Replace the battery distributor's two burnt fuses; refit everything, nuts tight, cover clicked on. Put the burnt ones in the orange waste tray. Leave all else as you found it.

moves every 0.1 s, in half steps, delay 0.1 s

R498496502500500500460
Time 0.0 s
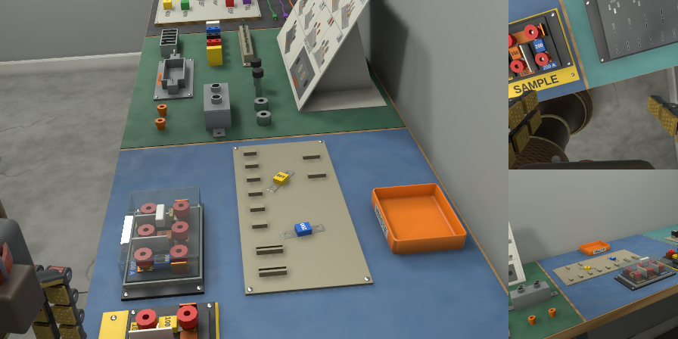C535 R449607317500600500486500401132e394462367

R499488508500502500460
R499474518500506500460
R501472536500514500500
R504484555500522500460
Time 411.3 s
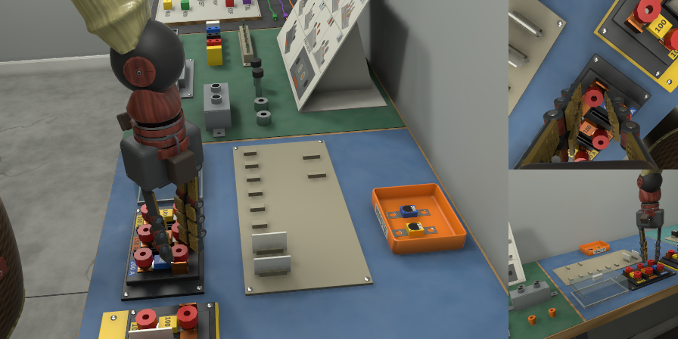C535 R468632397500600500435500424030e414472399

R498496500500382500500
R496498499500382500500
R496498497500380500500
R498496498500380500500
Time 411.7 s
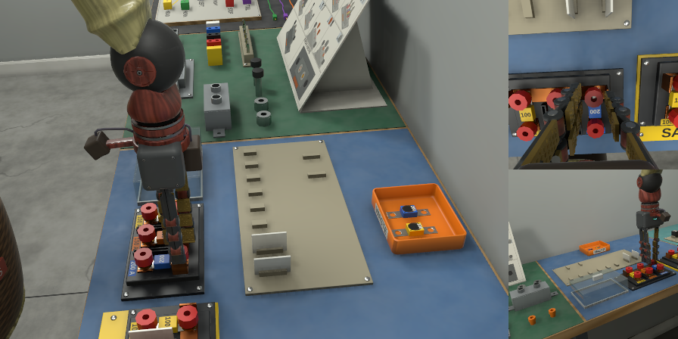C535 R468632397500600500519500402030e414472399

R498496498500382498500
R498498500500382498500
R498498500500380500500
R498496498500380500500
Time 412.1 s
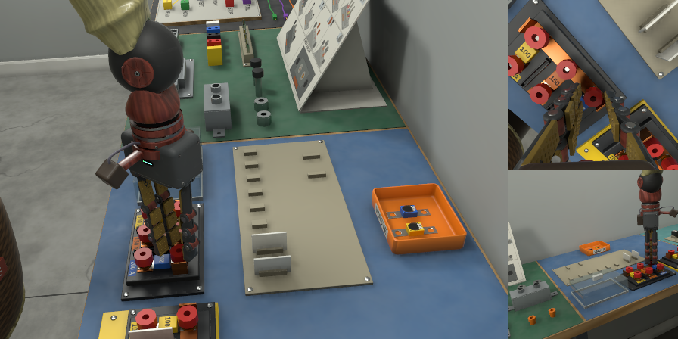C535 R468632397501600500588499453030e414472399

R498496498500382500500
R498498498500382500500
R498498500500380500500
R496498499500380498500
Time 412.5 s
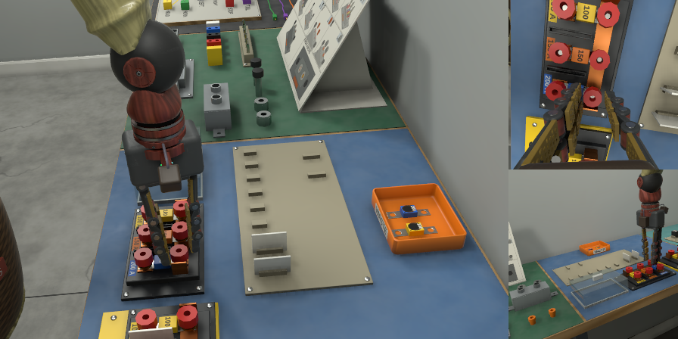C535 R468632397500600500592500540030e415472399

R496498497500408498500
R498496498500456500500
hold
hold
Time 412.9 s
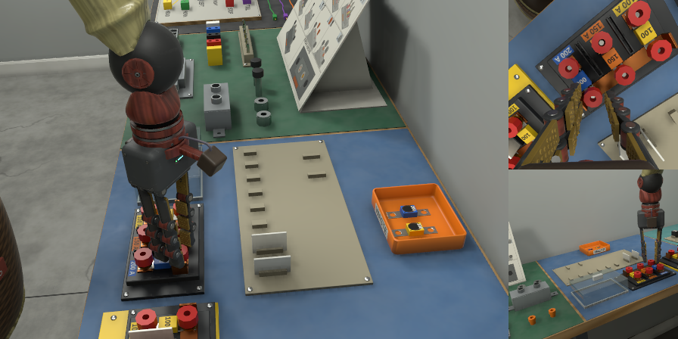C535 R468632397501600500549500587030e414472399

hold
R496498497500500500483
hold
hold
hold
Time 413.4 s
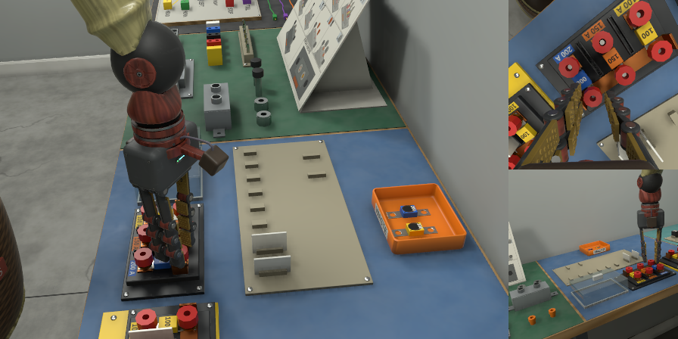C535 R468632397500600500549500587030e415472399

hold
hold
hold
hold
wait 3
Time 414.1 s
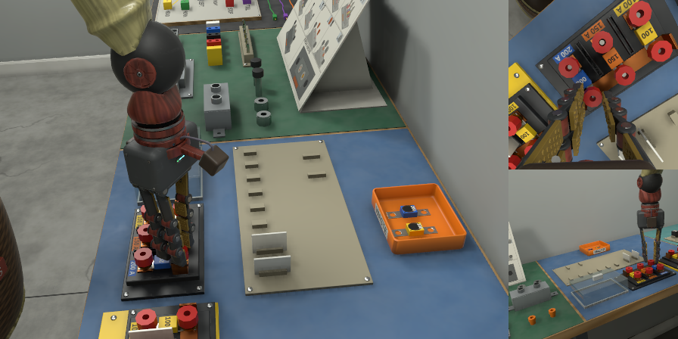C535 R468632397500600500549500587023e415472399

hold
hold
hold
R498496500500526498500
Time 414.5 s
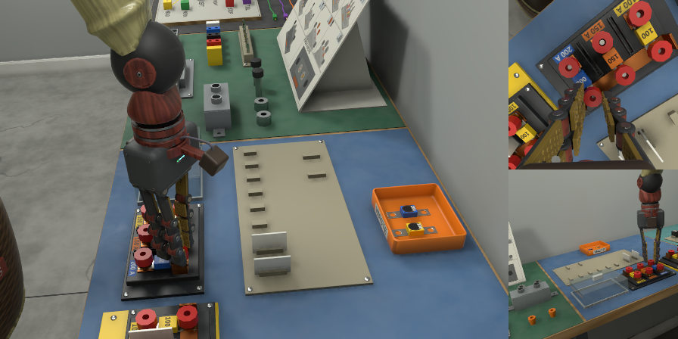C535 R468632397500600500549500587023e415472399

R498496498500574500500
R498496498500606500500
R498496498500614500500
R498496500500616500500
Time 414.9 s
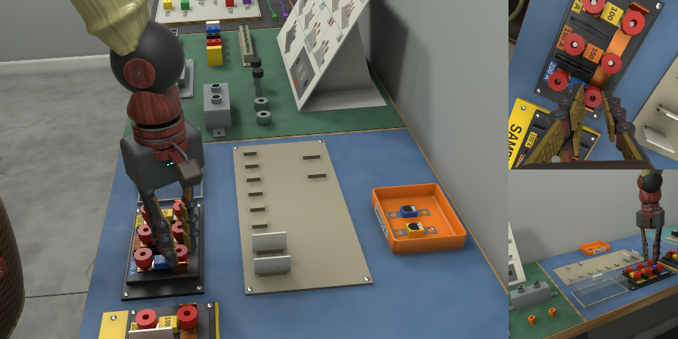C535 R468632397501600500588500547022e415472399

R498496500500616500500
R498496500500616500500
R498496500500616500500
R498496500500616500500
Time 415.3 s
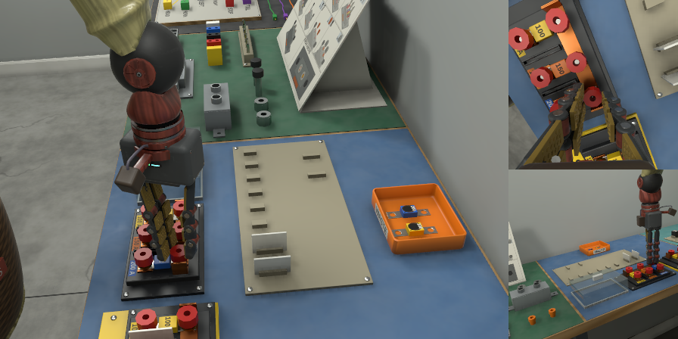C535 R468632396500600500593500462022e415472399

R498496500500616498500
R498496500500616498500
R498496500500616498500
R498496500500616498500
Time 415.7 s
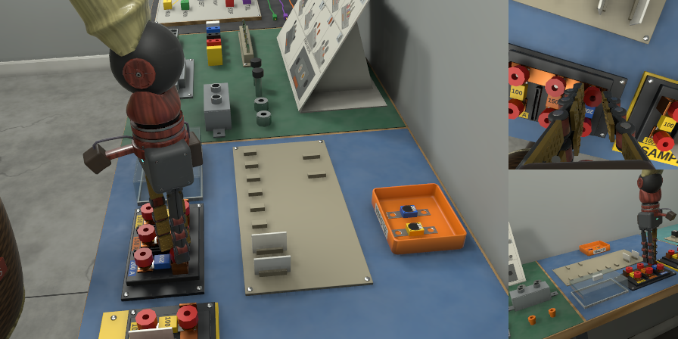C535 R468632396500600500530500405022e415472399

R500496500500616500500
R500496500500616500500
R500496500500616498500
R500496500500608498500
